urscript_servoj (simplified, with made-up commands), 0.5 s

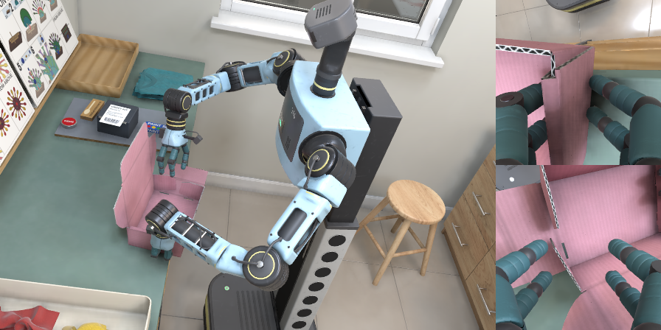R joints 36 46 -50 113 69 -83 -8, 414 -115 918, 0 35 -94, 50 81 30, 57, tips 19 -37 131, 19 37 131, -19 37 131, -19 -36 131. L joints 38 41 -60 94 71 -75 -64, 431 130 828, -9 -33 -94, 25 91 -34, 19, tips 18 18 131, 19 -18 131, -19 -18 131, -19 16 130. Torso joints 759. Base. Camera 505 1050 1960, -21 -74 -64, -98 12 18
right: servoj([0.6368, 0.7946, -0.8805, 1.9775, 1.2075, -1.4524, -0.1365])
right: rq_move(125)
right: set_thumb([0.019, -0.037, 0.131])
right: set_index([0.019, 0.037, 0.131])
right: set_middle([-0.019, 0.037, 0.131])
right: set_ring([-0.019, -0.036, 0.131])
left: servoj([0.6684, 0.7196, -1.0479, 1.6434, 1.2407, -1.3128, -1.1200])
left: rq_move(211)
left: set_thumb([0.018, 0.018, 0.131])
left: set_index([0.019, -0.018, 0.131])
left: set_middle([-0.019, -0.018, 0.131])
left: set_ring([-0.019, 0.016, 0.130])
set_torso([0.759])
set_base([0.000, 0.000, 0.0000])

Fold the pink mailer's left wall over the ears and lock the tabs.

right: servoj([0.8346, 0.6134, -1.1161, 1.8992, 1.0076, -1.7257, -0.2963])
right: set_thumb([0.019, -0.036, 0.131])
right: set_index([0.019, 0.036, 0.131])
right: set_middle([-0.019, 0.038, 0.131])
right: set_ring([-0.019, -0.037, 0.131])
left: servoj([0.6675, 0.7207, -1.0475, 1.6450, 1.2409, -1.3120, -1.1198])
left: set_index([0.019, -0.018, 0.130])
left: set_middle([-0.019, -0.016, 0.130])
left: set_ring([-0.019, 0.016, 0.129])
